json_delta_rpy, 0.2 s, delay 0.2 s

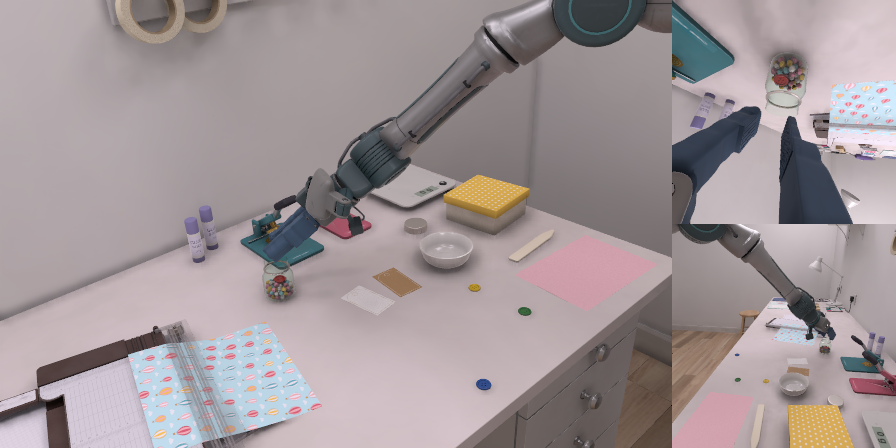R 731 553 97, 48 61 -63, -74 67 8, 30. Camera -76 1008 630, 71 -52 -47, -62 -78 -8

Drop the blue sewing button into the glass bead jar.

{"arm": {"position": {"x": -31.5, "y": -6.4, "z": 6.4}, "rotation": {"roll": -1.1, "pitch": 1.1, "yaw": 1.1}}}
